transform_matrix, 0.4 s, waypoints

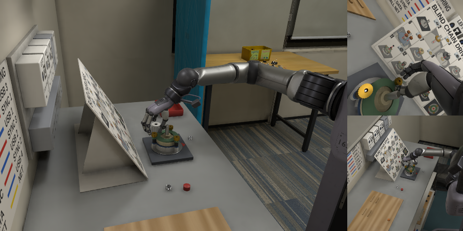R 441 -462 82, 11 -3 -99, 98 -17 11, 25, tips 12 21 105, 20 59 105, 6 59 105, -8 34 55. Base. Camera 872 263 546, -51 -74 -43, -83 56 4
matrix: 0.169 0.979 0.111 0.441 0.986 -0.167 -0.026 -0.462 -0.007 0.114 -0.993 0.082; gripper: 0.025; thumb: 0.012 0.021 0.105; index: 0.020 0.059 0.105; middle: 0.006 0.059 0.105; ring: -0.008 0.034 0.055
base: 0.000 0.000 0.000

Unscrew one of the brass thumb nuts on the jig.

matrix: 0.866 0.495 0.062 0.443 0.499 -0.860 -0.107 -0.462 0.000 0.124 -0.992 0.078; gripper: 0.027; thumb: 0.013 0.020 0.105
